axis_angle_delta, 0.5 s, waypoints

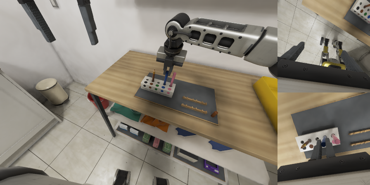R 548 -65 132, 20 -6 -98, -27 -96 0, 13. L 354 220 339, 0 0 -100, 0 -100 0, 110. Base. Camera 118 13 421, 68 11 -73, 16 -99 0

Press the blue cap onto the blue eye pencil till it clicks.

right position: 0.0 0.0 0.4; rotation: 0.62 0.69 0.37 0.5; gripper: 0.0
left position: 0.1 0.0 0.0
base: 0.0 0.0 0.0
